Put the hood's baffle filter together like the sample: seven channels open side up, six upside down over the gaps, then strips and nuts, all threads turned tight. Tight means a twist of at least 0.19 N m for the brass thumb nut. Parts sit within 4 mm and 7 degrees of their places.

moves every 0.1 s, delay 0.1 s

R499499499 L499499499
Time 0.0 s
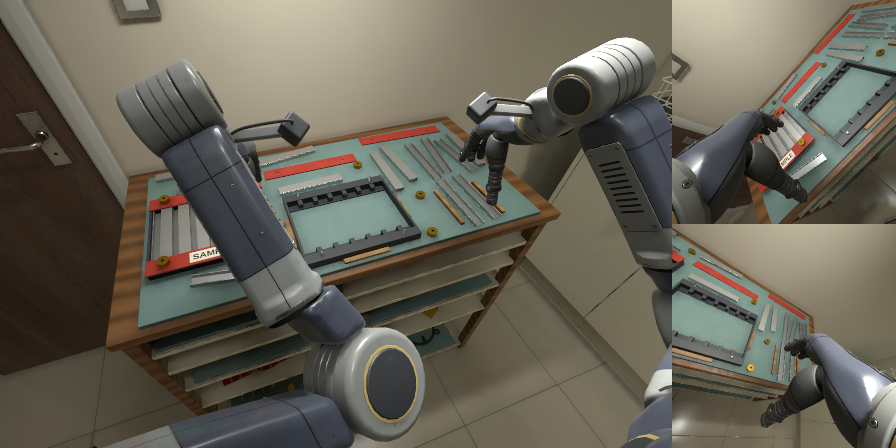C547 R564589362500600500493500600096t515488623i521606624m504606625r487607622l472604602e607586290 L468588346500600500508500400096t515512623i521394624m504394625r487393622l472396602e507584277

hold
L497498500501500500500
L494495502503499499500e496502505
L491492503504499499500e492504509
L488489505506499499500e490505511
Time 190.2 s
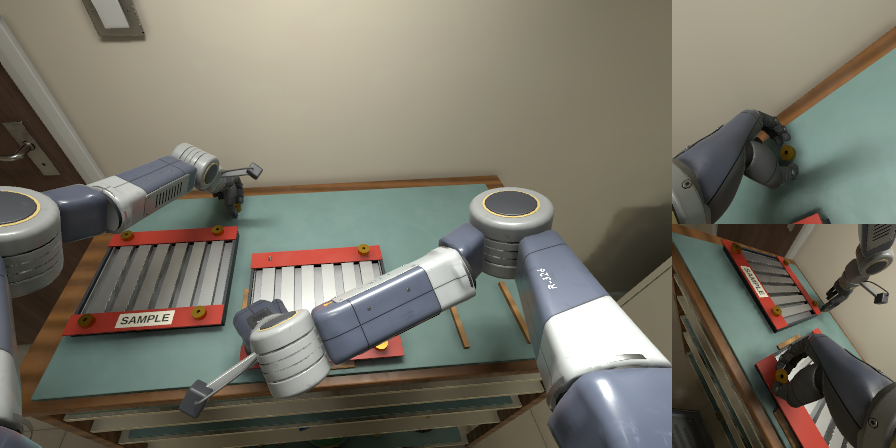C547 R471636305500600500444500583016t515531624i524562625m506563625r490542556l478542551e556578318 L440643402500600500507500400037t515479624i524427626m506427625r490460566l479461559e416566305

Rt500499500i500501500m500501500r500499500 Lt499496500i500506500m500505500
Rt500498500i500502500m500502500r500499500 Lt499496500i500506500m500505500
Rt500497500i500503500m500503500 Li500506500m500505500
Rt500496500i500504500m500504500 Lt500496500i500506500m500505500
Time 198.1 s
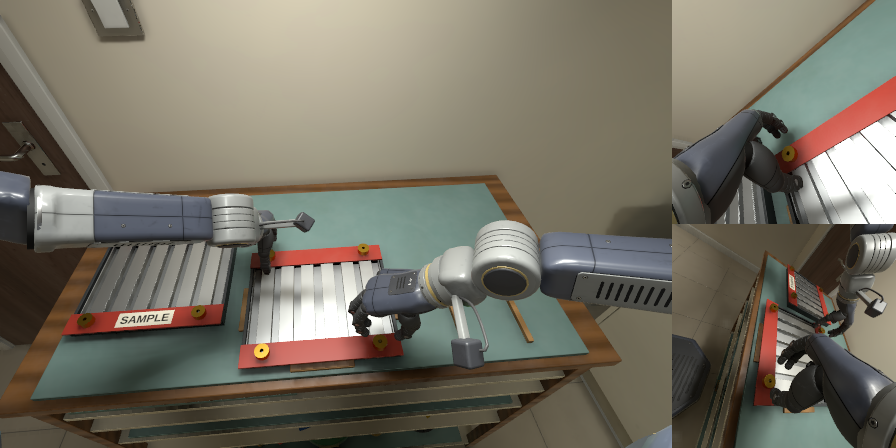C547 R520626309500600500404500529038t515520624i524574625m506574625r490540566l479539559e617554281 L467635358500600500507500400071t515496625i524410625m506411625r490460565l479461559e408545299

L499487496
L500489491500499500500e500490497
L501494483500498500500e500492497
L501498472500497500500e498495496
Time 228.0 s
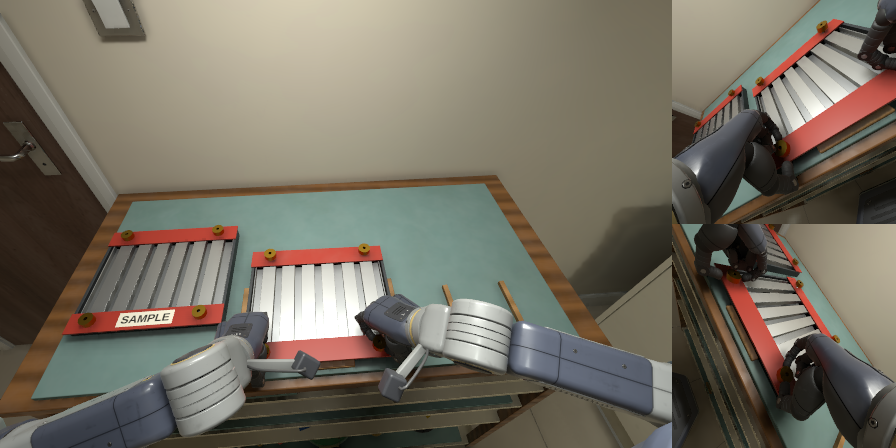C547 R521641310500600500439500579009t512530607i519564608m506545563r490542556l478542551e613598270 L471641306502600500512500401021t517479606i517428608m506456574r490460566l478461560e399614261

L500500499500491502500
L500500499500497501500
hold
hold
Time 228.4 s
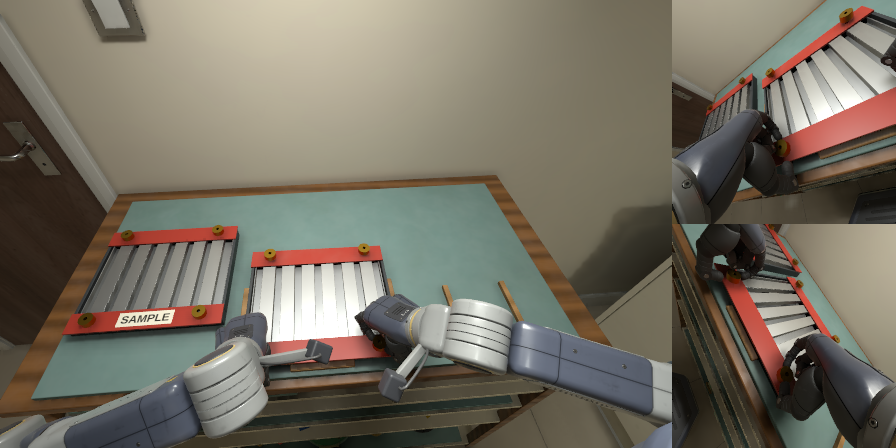C547 R521641310500600500439500579009t512530607i519564608m506545563r490542556l478542551e613598270 L471641306500600501525500403021t517479606i517428608m506456574r490460566l478461560e406619263

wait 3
L501500499
hold
hold
L501499499
hold
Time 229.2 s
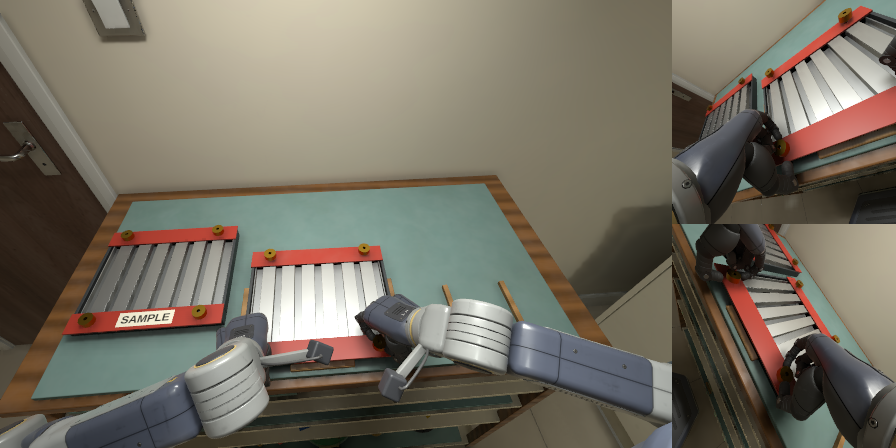C547 R521641310500600500439500579009t512530607i519564608m506545563r490542556l478542551e613598270 L471642306500600501524501403021t517479606i517428608m506456574r490460566l478461560e406619264

L500500500t501496500i501504500
L498500501t501495500i501505500
L497500502i500505500
Li500505500
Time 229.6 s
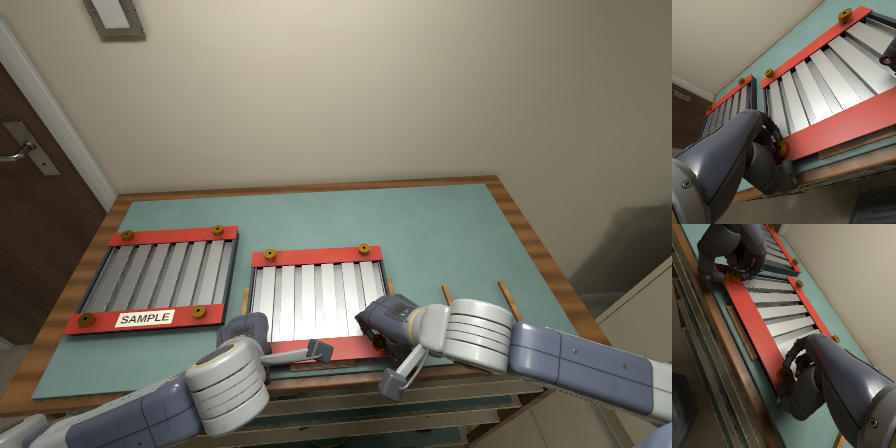C547 R521641310500600500439500579009t513530607i519564608m506545563r490542556l478542551e613598270 L471642306500600500524500403017t517476606i517431608m506456574r490460566l478461560e406619263

Lt500499500i501505500
Lt500498500i501505500
Lt500497500i500501500
Lt500496500i500499500
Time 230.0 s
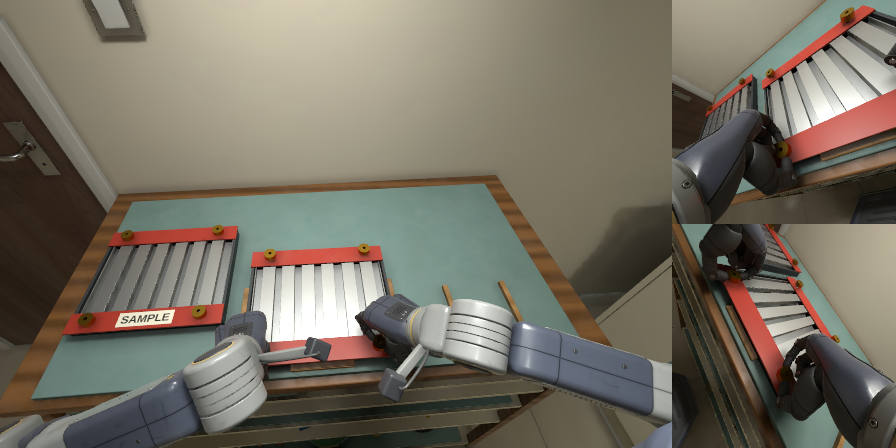C547 R521641310500600500439500579009t513530607i519564608m506545563r490542556l478542551e613598270 L470642307500600501524501403011t517473606i518437608m506456574r490460566l478461560e405619263

Lt500497499i500504498
Lt501491496i502512495m500500497r500500498l501500498
Lt502485492i504518490r500500497
Lt502483492i504518490m500500497r500500497l501500497
L500499499500503500500t502482492i504519490m500500497r500500497
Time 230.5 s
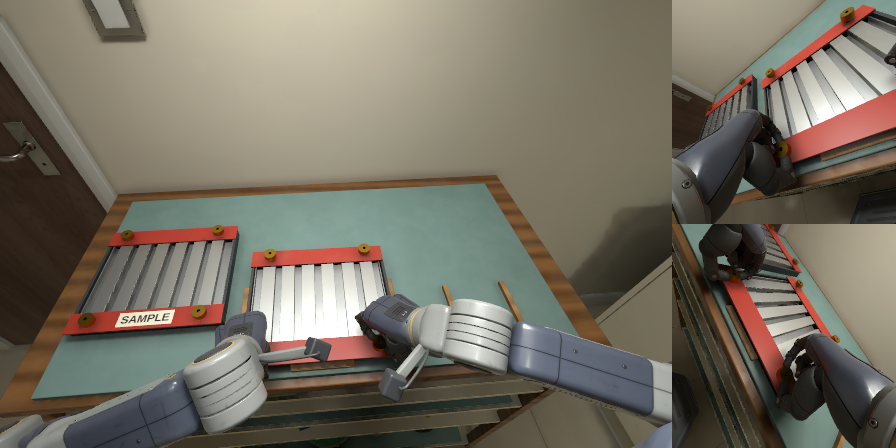C547 R521641310500600500439500579009t513530607i519564608m506545563r490542556l478542551e613598270 L470642307500600500524500403008t518470606i518438607m506456571r490460563l479461558e405619263

L500499500500517500500i504518490m500500497r500500497l501500497e477482496
L500499500500533499500t501482491m500500497r500500497
L500499500500540499500m500500497r500500497l500500498
L501500500500541499500m500500497r500499497l500500498
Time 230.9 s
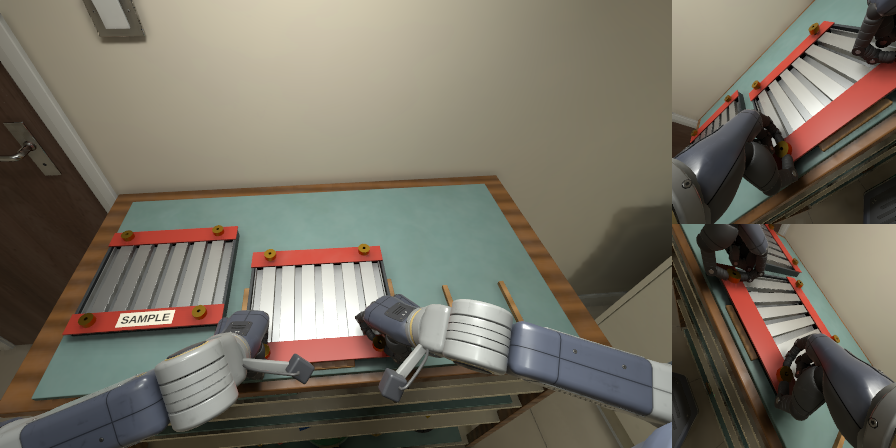C547 R521642310500600500439500579009t514530607i519564608m506545563r490542556l478542551e613598270 L470642307500600500492500400008t520470606i518438608m507456567r490460560l479461555e396611261

L501500500500542499500
L502500499499542499500m500499497r500499498l500499498
L503500498499542499500e480435516
L504500498500539499500
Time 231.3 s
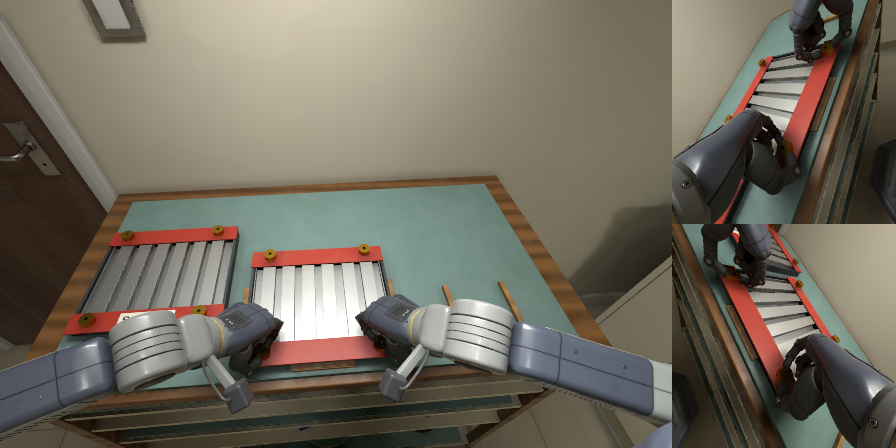C547 R521642310500600500439500579009t514530607i519564608m506545563r490542556l478542551e614598270 L469642308499600499436499423007t523469606i518438607m507456564r490459557l479460552e381589258

R500499500501502500500 L505499497500525498500t497484491r499499499l500499499
R499499498t511519489i502484491 L505498495500510499500t500487493
Lt502486493i504516491r499499499l500499499
Lt502486493i503516491r500499499
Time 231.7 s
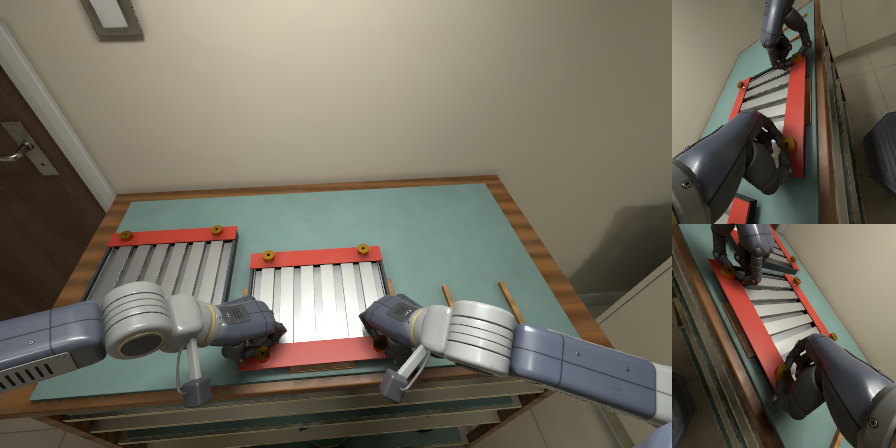C547 R522642310501600501440500580008t520530606i518561607m506545563r490542556l478542551e613598268 L469642308499600500416500445000t517464604i519443606m507455563r490458556l478459551e378571263

Rt505518491i502487493 Lt502489495i503513493r500499500
Lt502499499i501503498
Lt501505502i499496501r500501500
Lt502506501i500495500r500501500
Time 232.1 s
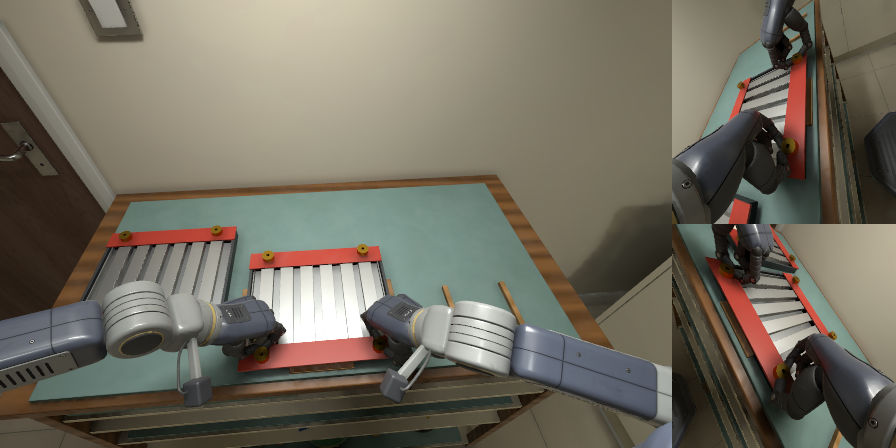C547 R522642310500600500440500580007t521531606i518561607m506545563r490542556l478542551e613598268 L469642308500600500416500445000t514461604i519444606m507455563r490457556l478459551e378571263

Lt502506501i499496500
Lt502506500i499496499
Lt502513500i498489500m500501505r500500503l500501504
Lt503513500i499488500m500501506r500501504l500501503
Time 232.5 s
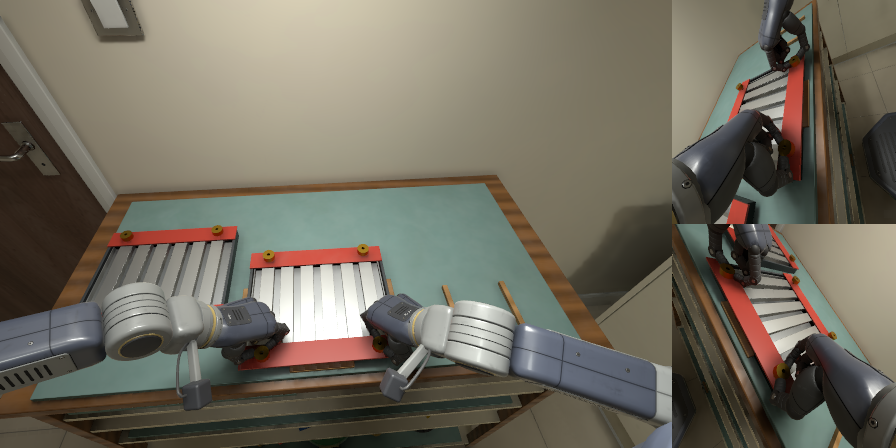C547 R522642310500600501440500580007t521531606i518561607m506545563r490542556l478542551e613598268 L470642308500600500416500446009t514470606i518437607m507455563r490458556l478459551e377571263

Lt503512500i499492500m500500506r500501507l501501505
Lt501502500i500498500m500500506l501500503
Lt500498501m500500505r500501504l500500503
Rt502516491i503486493 Lr500500502l500500502
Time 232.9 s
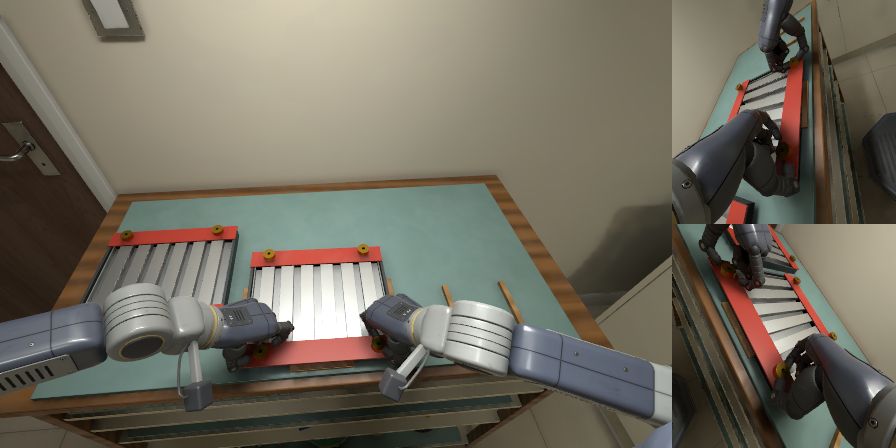C547 R522642311500600501440500580007t522531606i518561607m506545563r490542556l478542551e613599269 L470641307500600500416500446024t517481606i517427607m507456572r490459563l479460556e378572264

Lr500500502
Lt500499500m500500501l500500501
Ll500500501
Ri501485492
hold
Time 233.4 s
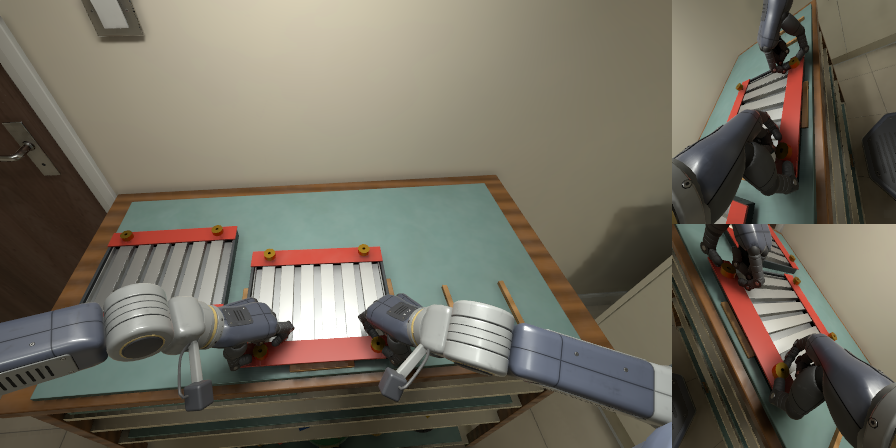C547 R522642311500600501441500580007t522531606i520561608m506545563r490542556l478542551e613599269 L470642307500600500416500446022t517478607i517427607m507456574r490460566l478460558e378572264

L500500499500496500500l501501501
L500500498500491500500
L499500497500483500500
L499500497500474500500
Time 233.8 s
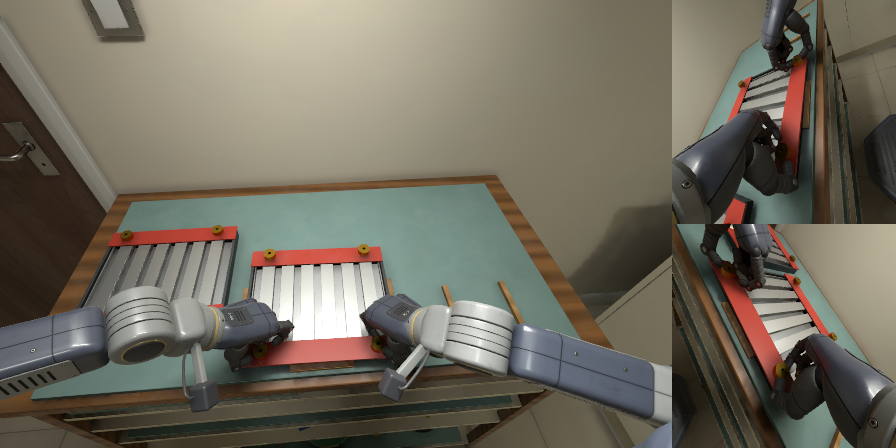C547 R522642310500600501440500580007t522531606i518561607m506545563r490542556l478542551e613599269 L470642307500600500420500441022t517478607i517427607m507456574r490460566l479461560e378575263

Rt501516490i503486492 L499500498500466500500
L499499499501461501500i500500501
L499499499501459501500
L499500498500459501500
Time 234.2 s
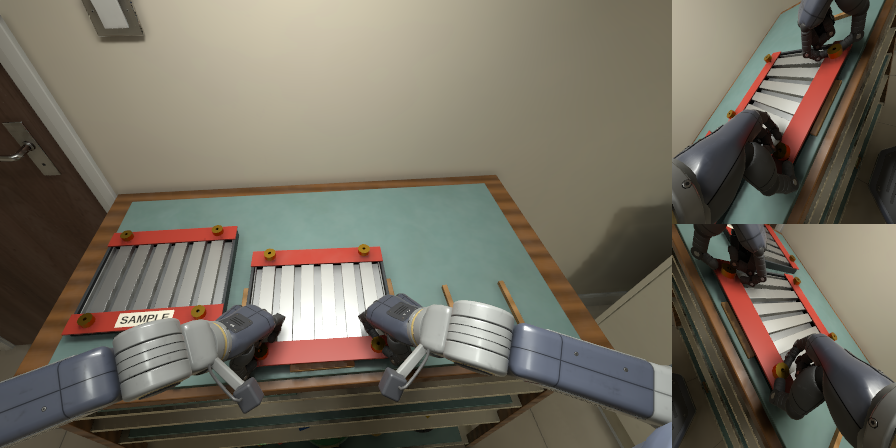C547 R522642311501600501441500580007t522531606i520561608m506545563r490542556l478542551e613599269 L470642307500600500456500410022t517478607i517427607m507456574r490460566l479461560e383596258

L499500497500463501500
L499500497500468501500e537532516
L499500498500477501500
L500501498500486501500
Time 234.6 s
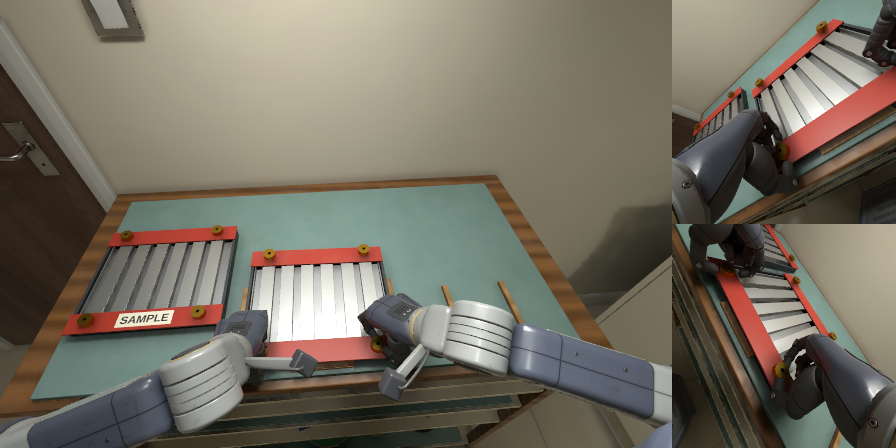C547 R522642311500600501441500581007t522531606i520561608m506545563r490542556l478542551e613599269 L470641307501600500511500401022t517478607i517427608m507456574r490460566l479461560e399614262

L500501498500493501500
L499500498
hold
hold
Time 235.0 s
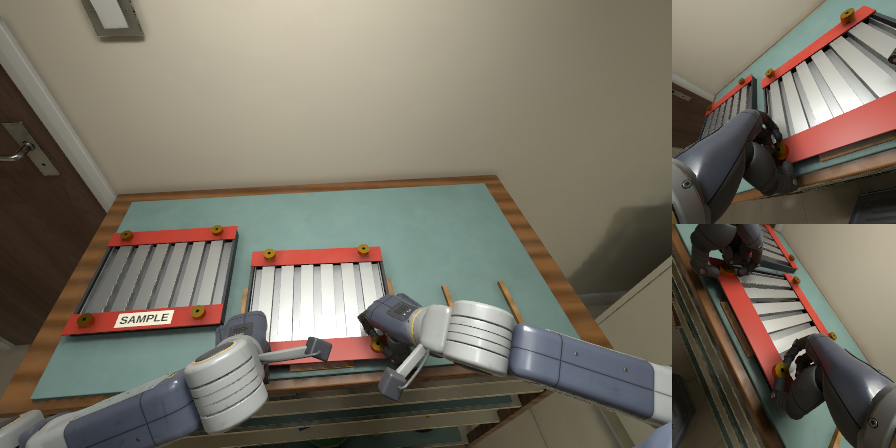C547 R522642311500600501441500581007t522531606i520561608m506545563r490542556l478542551e613599269 L470641307500600500525500403022t517478607i517427608m507456574r490460566l479461560e405618264

Rt499516490i501485491
hold
L498500499
L497500499
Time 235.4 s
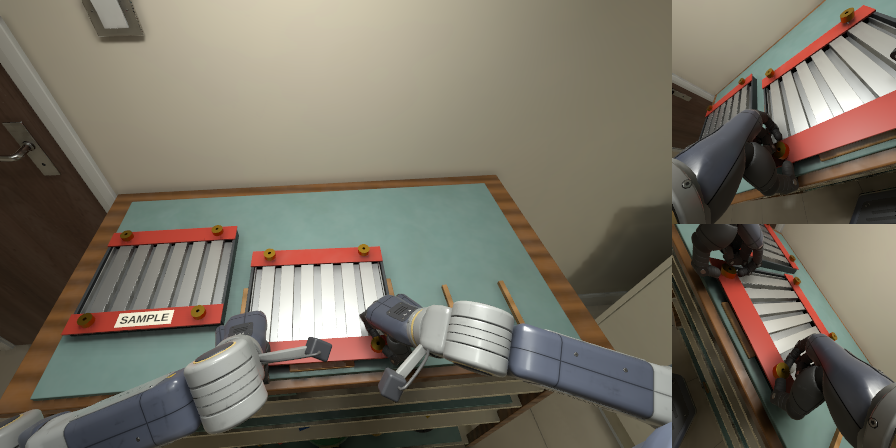C547 R522642310500600501441500580006t521532606i518561607m506545563r490542556l478542551e613599269 L470641307500600500525500403022t517478607i517427608m507456574r490460566l479461560e405618264

hold
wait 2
L498499499t500495500i500505500
L497499500
Li500505500
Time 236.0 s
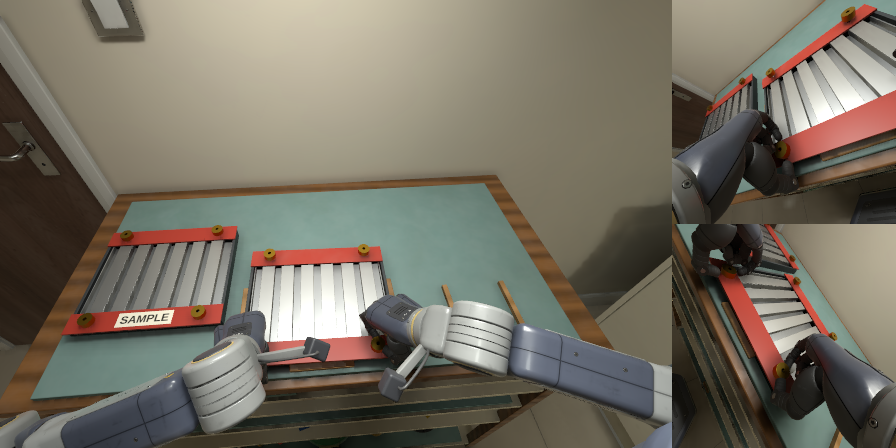C547 R522642310500600501441500580006t521532606i518561607m506545563r490542556l478542551e613599269 L469641307500600500525500403020t517477607i517429608m507456574r490460566l479461560e404618264

Li501505500
Li501505500
Lt500503500i501505500
Li500505500
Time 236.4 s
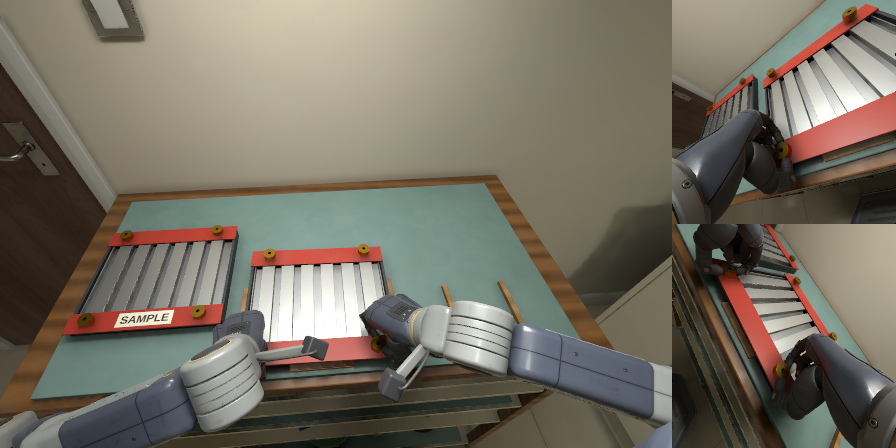C547 R522642310500600501441500580006t521532606i518561607m506545563r490542556l478542551e613599269 L469641307500600500525500403013t517474607i518435608m507456574r490460566l479461560e404617264

Lt500497499i500503498
Lt502488496i502509494m500500497r500500498l500500498
Rt499516490i503485492 Lt502481492i503515490r500500497l501500497
Lt501487495i502512494m500500497r500500497
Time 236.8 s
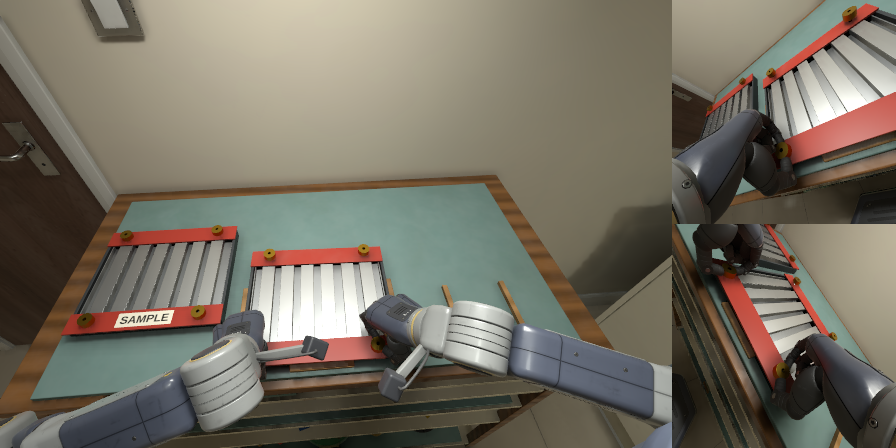C547 R522642310500600501441500580006t520532606i518561607m506545563r490542556l478542551e613599269 L469642307500600500524500403010t517472606i518438607m507456572r490460565l479461558e404617264

L499499499500503499500t501491497i502509496m500500497r500500497l501499497
L499499499500517499500t502490496i502511495m500500497r500500497
L499499500500532500500t502488494i503513493m500500497r500500497l500500498
L499500500500539500500t501486493i503515491m500500497r500500497l500500498e455456486
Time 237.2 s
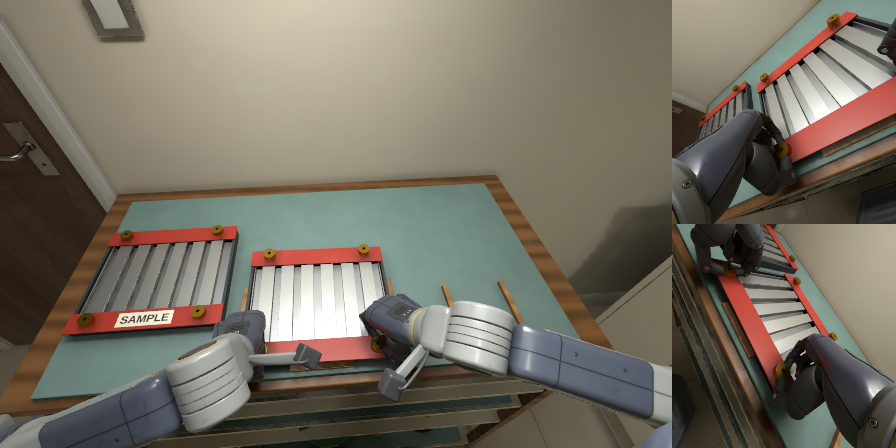C547 R522642311500600501441500580006t520532606i518561608m506545563r490542556l478542551e613599269 L469641307500600500507500400008t518470606i518438607m507456569r490460561l479460555e399615262

L499499500500538499500t499488494i502513492m500500497l500500498
L499499499500524499500t497487494i502515492m500500497r500499497l500499498
L500499499t496485492i503517490m500500497l500499498
L500499499500502499500m500499498
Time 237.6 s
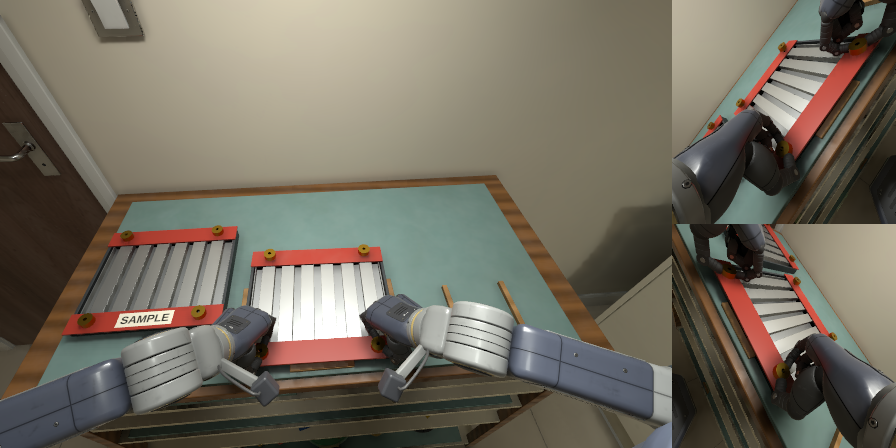C547 R522642310500600501441500581006t520532606i518561608m506545563r490542556l478542551e613599269 L469642307499600500465500406008t523470606i518438607m507456565r490459557l479460552e385599258

Lt495485492i503517490r499499499l500499499
Lm500499499
L500499498500503500500
L498499500500511500500r500498499
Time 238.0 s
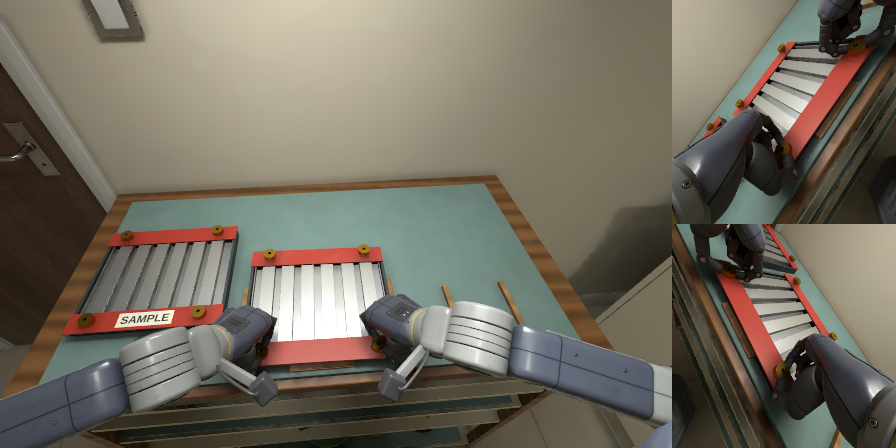C547 R522642310500600501441500581006t520532606i518561608m506545563r490542556l478542551e613599269 L469642307500600500464500407008t521470606i518438607m507455563r490458556l478459551e384598257

L497500501500519500500
L498500501500523499500e485463504
L498499500500523499500
L498499500500515500500
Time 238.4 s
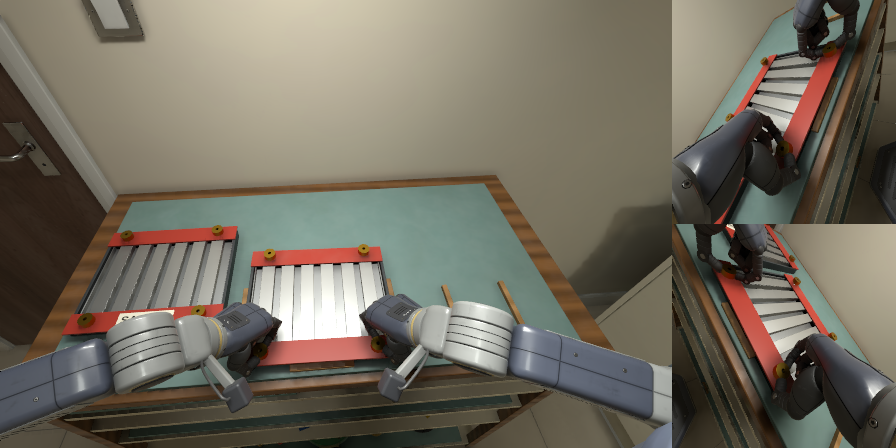C547 R522642311500600501441500581006t520532606i518561608m506545563r490542556l478542551e613599269 L469641308500600499440500420008t524470606i518438607m507455563r490457556l478458551e380588258

Rt499515490i503485491 Lt492485492
hold
hold
L500500499500512499500
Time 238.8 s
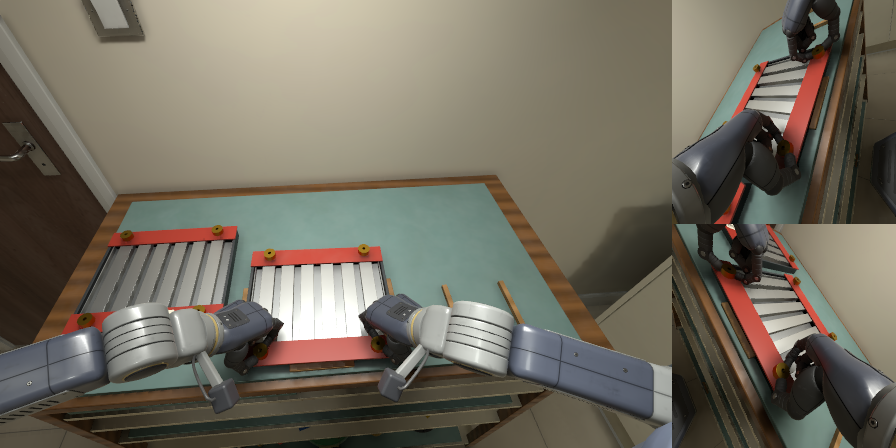C547 R522642311500600501441500581006t520532606i519561608m506545563r490542556l478542551e613599269 L468641308499600500434500425008t521470606i518438607m507455563r490457556l478458551e378583259

L502499496500522499500
L502499496500524499500
L503499495499523499500t502485492i504519489
L502497495500515499500t503487494i504518491
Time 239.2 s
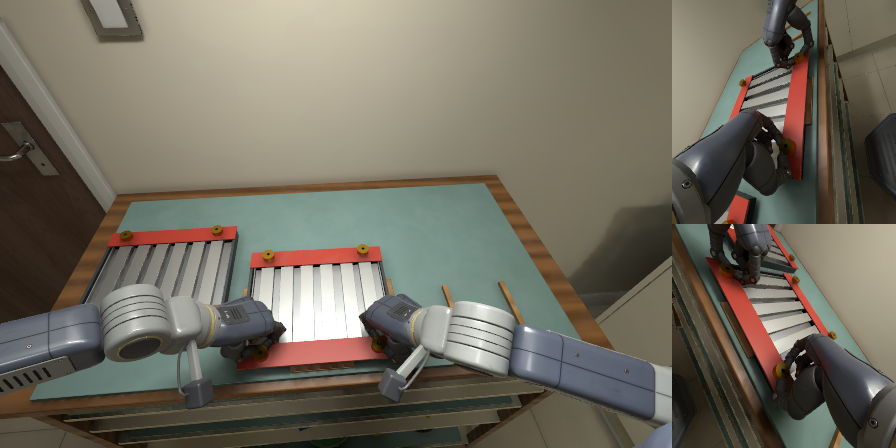C547 R522642310500600500441500581006t519532606i519561608m506545563r490542556l478542551e613599268 L469642308500600500416500446001t514465604i519442606m507455563r490457556l478458551e377571262

L501497494t502487493e502491505
Lt505485492i503516491e502495503
Lt506487493i504516491
Li504517490
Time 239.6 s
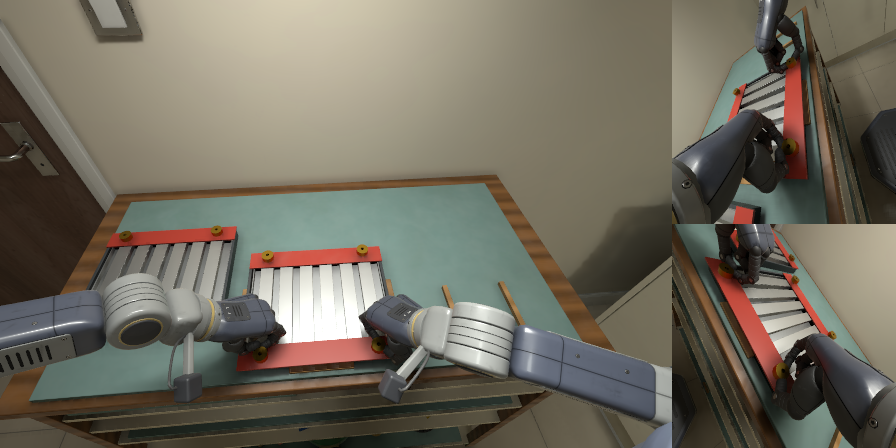C547 R522642310500600500441500581006t519532606i519561607m506545563r490542556l478542551e613599268 L469642309500600500412500453000t514457602i519446606m507455563r490457556l478458551e378565266

L499499492t506488493
L497499497i504518488
L494499502t506487492i504518488
L495499502t505486491i504518488
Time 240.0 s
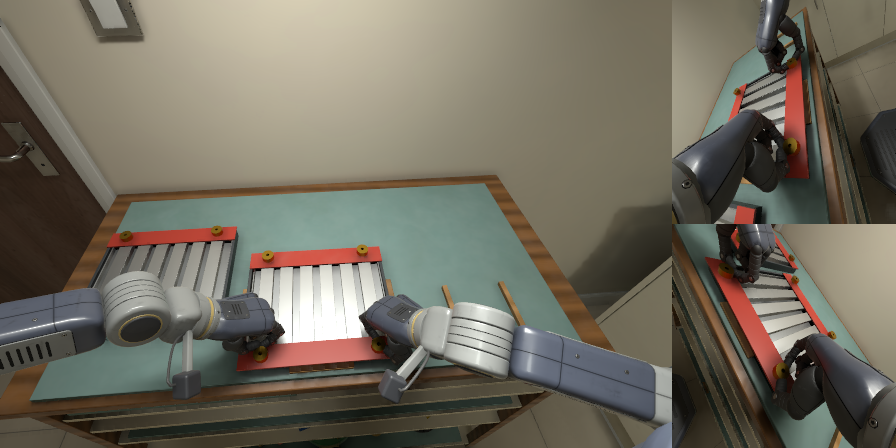C547 R522642310500600501441500581006t519532606i519561608m506545563r490542556l478542551e613599268 L469642310501600499411500454000t515457604i519448607m507455563r490457556l478458551e378565266

Lt504485490i504517488
Lt505484489
Lt504485490i503515489
Li503514489m500500501r500500501
L499500498
Li503515489
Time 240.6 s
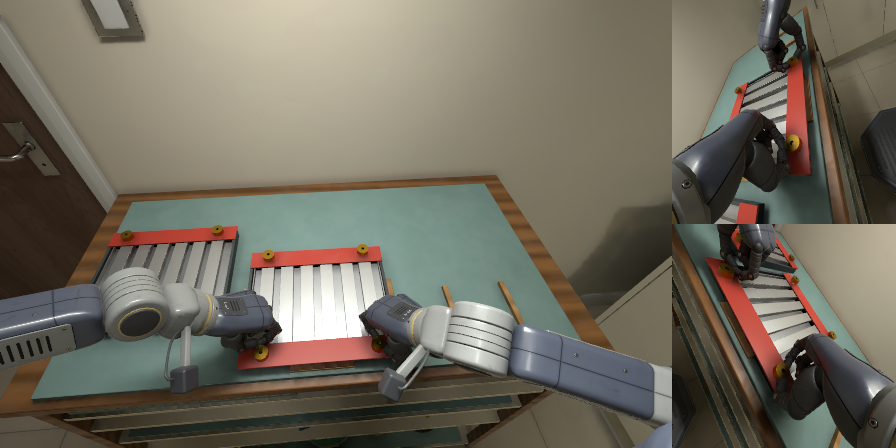C547 R522642311500600501441500581006t519532606i519561608m506545563r490542556l478542551e613599269 L468641311500600500411500454000t516458605i520450607m507455563r490457556l478458551e378565267

R499499499500500500500
Lt504486490i503514489
Li504513489
R498499498 Lt504486489
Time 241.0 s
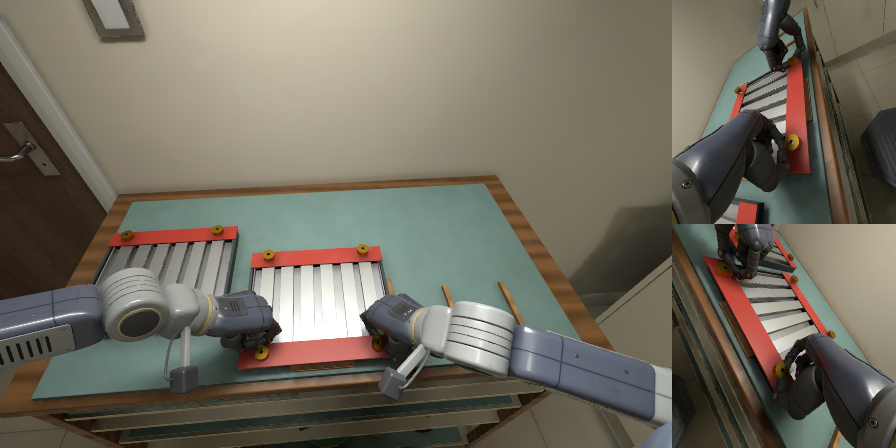C547 R522642311500600501442499581006t519532606i519561607m506545563r490542556l478542551e613599268 L468642311501600500411500454000t516458605i519450607m507455563r490457557l478458551e378565267

Lt504486488i504513488
L500499500t504487489i504512489m500500499r500500499
Lt503492493i503508493m500499497r500499498l500499498
Lt502496496i502503496
Lt501501500i501499500m500499497r500499498
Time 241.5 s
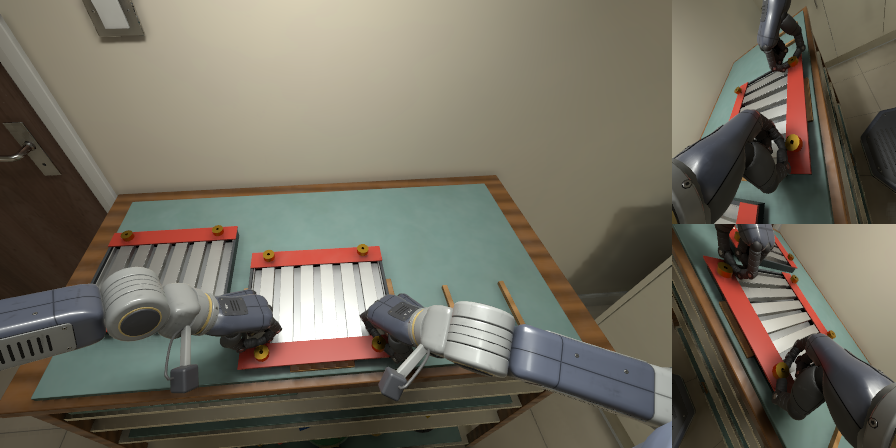C547 R522642311500600501442500581006t519532606i519561607m506545563r490542556l478542551e613599268 L468641311501600500411500454000t516459604i520450606m507454561r490456555l478458550e378565267

Lt501504501i501497502m500500501r499500500l500500501
Lm500501504r500501502l501501503
Lt501501500i500499500m500502505r500502504l501502504
Lt501492496i501507495m500501505r500502504
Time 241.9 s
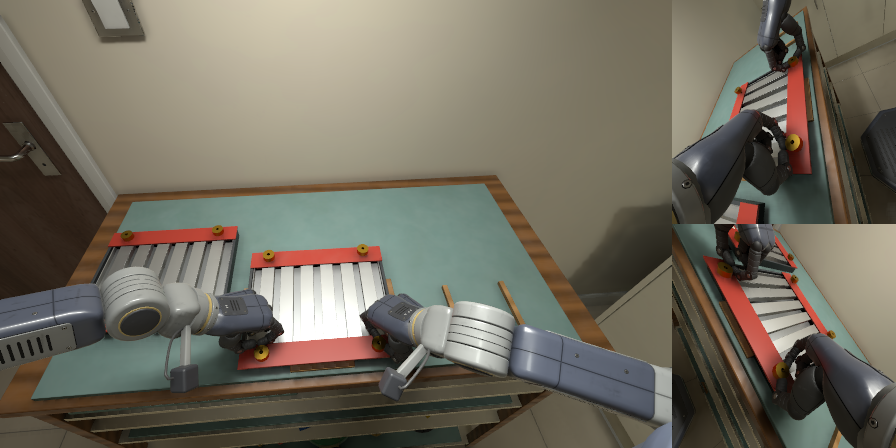C547 R522642311500600501442500581006t519532606i519561607m506545563r490542556l478542551e613599268 L468641311501600500411500454000t517462604i521447607m507455563r490457556l478458551e378565267

Lt502484491i502514490m500501502r500501502
L501500498500500501500t503484490i501515489m500500499r500500499l500499499
Lt503488493i500511493m500500497r500499497l500499498
Lt503493496i502507496
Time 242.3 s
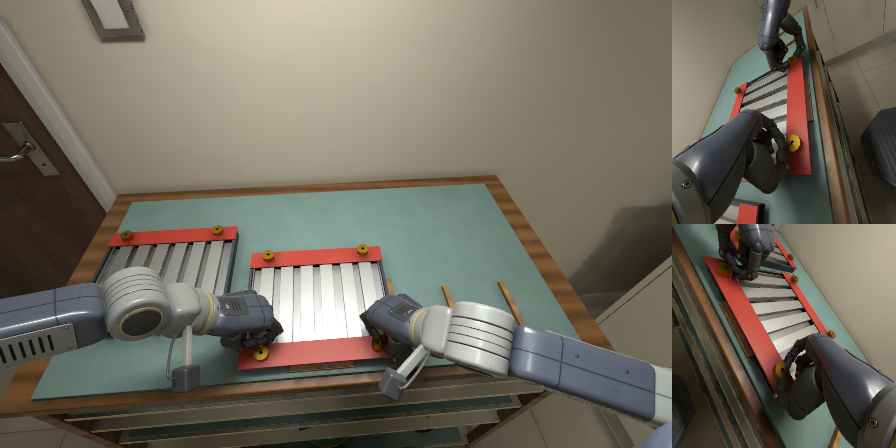C547 R522642311500600501442499581005t519532606i519561607m506545563r490542556l478542551e613599268 L468642311500600500411500454000t515459603i520449606m507456565r490458558l478459552e379564267

Lt503497498i502503498m500500497r500499498l500499498
Lt502502501i501498501r500499498l500499498
Lt502503501m500499500r500499499l501500500
Lt501503501i500498501m500499502r500500501l500501501
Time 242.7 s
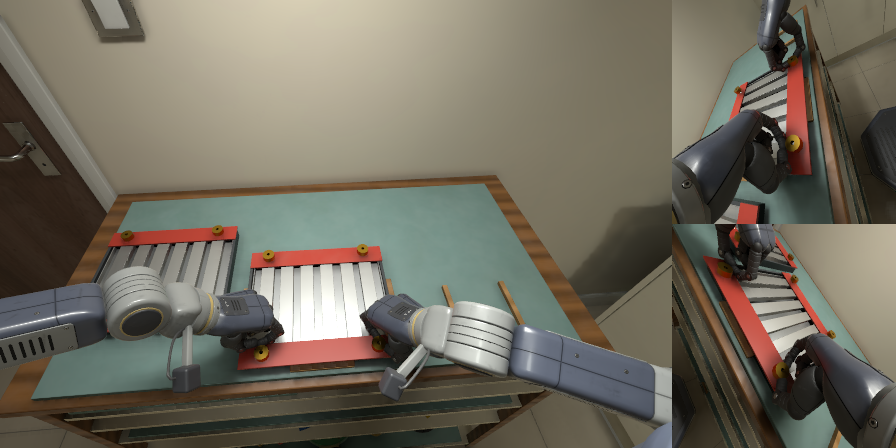C547 R522642311500600501442500581005t519532606i519561607m506545563r490542556l478542551e613599268 L468642311500600500411500454000t516460604i521448607m507456562r490457555l478458550e379564268

Lt500508503i499493502m500500505l500501501
Lt500512501i498484502m500501508r500501505l501502504
Lt499517502i497480501m499500507r500503509l501502505
Li497486499m499500506l501501505
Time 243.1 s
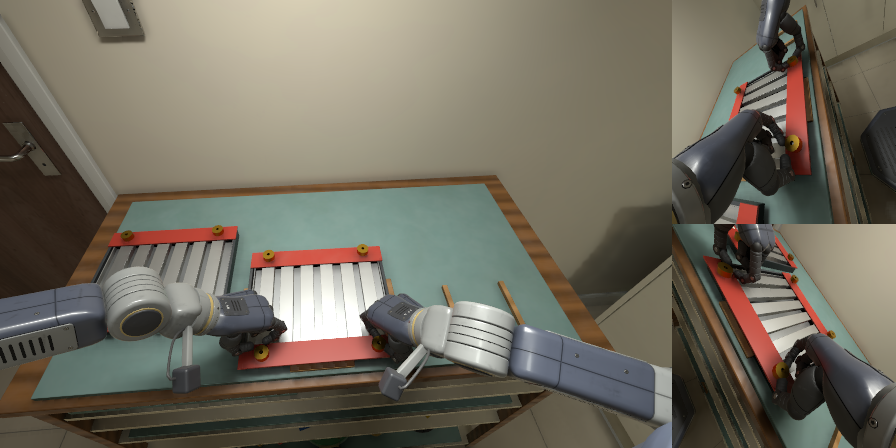C547 R522642311500600501442499581005t519533606i519561607m506545563r490542556l478542551e613599268 L468642311500600500411500454010t517470606i519436609m507456569r490458559l478460553e379564268

Lt500507500m500501504
Lt500502499i499499499m500501503r500500502l500500502
Ll500500502
Lt500499500
Li500501500l500500502
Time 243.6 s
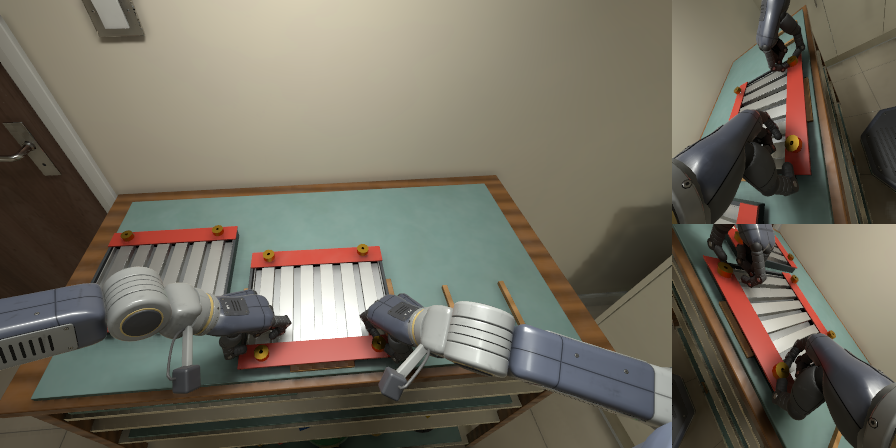C547 R522642311500600501442499581005t519533606i519561607m506545563r490542556l478542551e613599268 L468642311500600500411500454024t516480606i517426607m506457574r490460566l479461558e379564268

L501499496500499500500
L505500488500496500500t500499500i500501500
L508500484500491500500
L505500489500483500500
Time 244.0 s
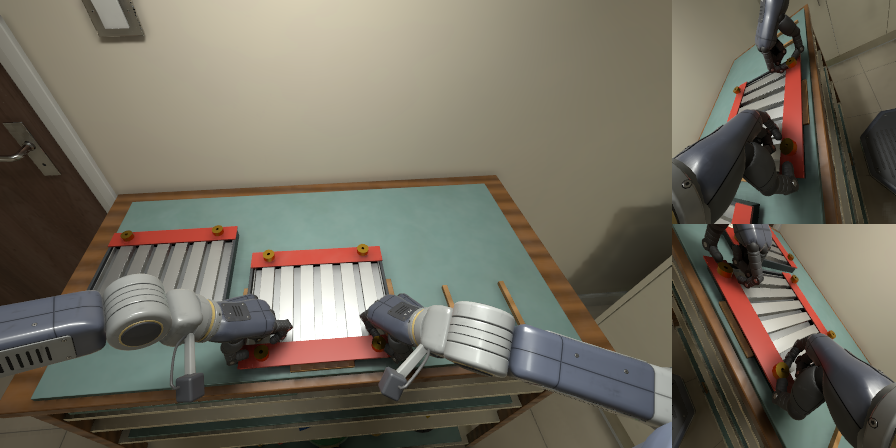C547 R522642311500600501442499581005t519533606i519561607m506545563r490542556l478542551e613599268 L470642308500600499413499450022t516479606i517427607m506457574r490460566l478461560e378565267

L501500495501475500500
L499500498501469501500
L499499499500466501500
L499499500500465500500
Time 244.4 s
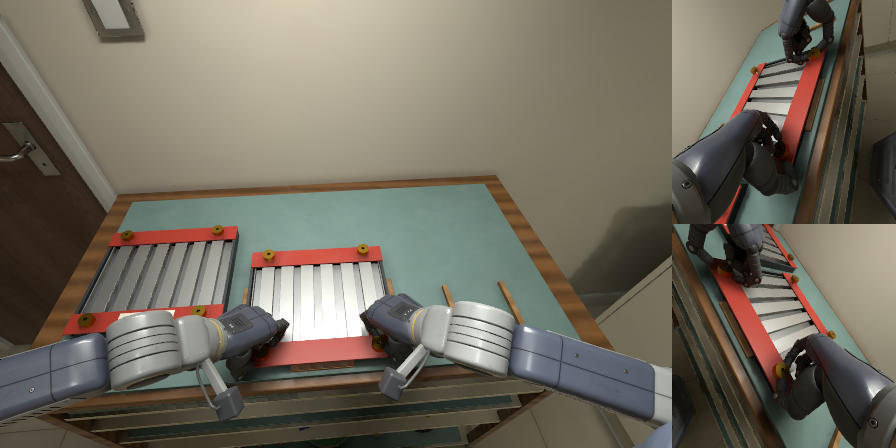C547 R522642311500600501442499581005t519533606i519561607m506545563r490542556l478542551e613599269 L470642306500600500439500420022t516479606i517428607m506457574r490460566l478461560e379582260

L499499500501464500500
L500500499500464501500
L500500498500466501500
L500500498500470502500
